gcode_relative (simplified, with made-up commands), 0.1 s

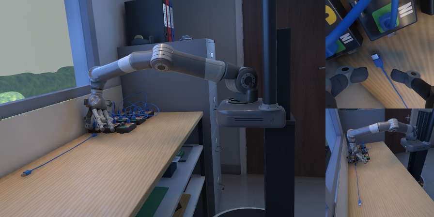R 785 183 36, 7 27 -96, -90 43 6, 38, tips 0 -32 158, 30 122 159, 0 29 160, -30 125 157. Base. Camera -11 1330 378, 33 -92 -19, -94 -32 -9

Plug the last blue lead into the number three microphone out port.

G91 G1 X-0.1 Y-0.1 Z-0.7
